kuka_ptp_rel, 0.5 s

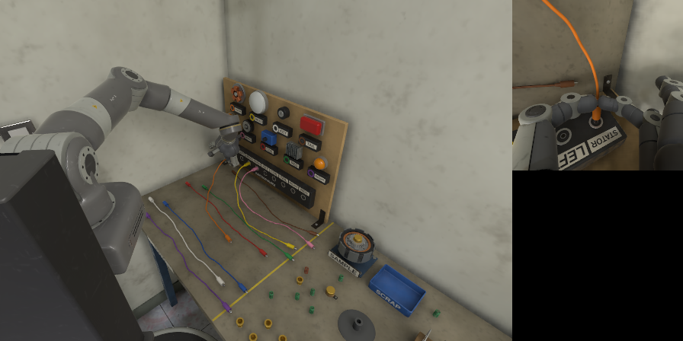R joints -4 85 -54 76 -51 -64 76, 761 -272 82, 50 9 -86, 70 54 47, 0, tips 0 -13 158, 30 97 175, 0 10 161, -30 97 175. Torso joints 934. Base. Camera -367 -329 798, 82 -6 -58, -7 -100 0

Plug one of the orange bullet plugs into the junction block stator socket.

PTP_REL {A1 -3.67, A2 -0.84, A3 -0.66, A4 6.17, A5 6.59, A6 4.71, A7 -7.27}
SET_thumb({thumb_x 0.0, thumb_y 1.2, thumb_z -0.3})
SET_index({index_x 0.0, index_y -0.9, index_z 1.0})
SET_middle({middle_x 0.0, middle_y -2.7, middle_z -1.9})
SET_ring({ring_x 0.0, ring_y -1.2, ring_z 0.9})
